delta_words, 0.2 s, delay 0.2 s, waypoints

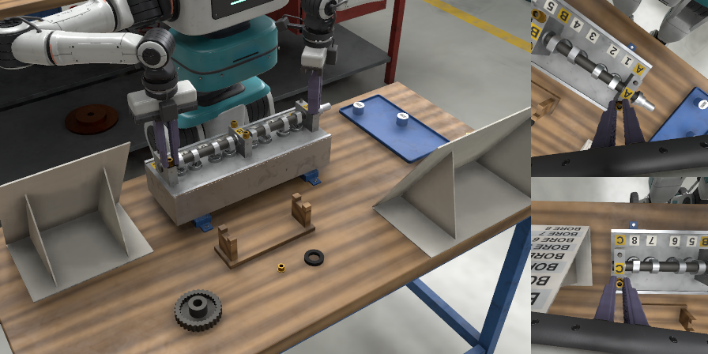R -203 828 1101, 0 100 0, 90 0 43, 12. L 116 828 1308, 0 100 0, 24 0 97, 12. Base. Camera 995, 0 62 78, 100 0 0

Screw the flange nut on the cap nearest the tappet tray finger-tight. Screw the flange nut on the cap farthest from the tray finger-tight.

R left 1 cw 25 close 12 L left 1 cw 25 close 12 B500500500
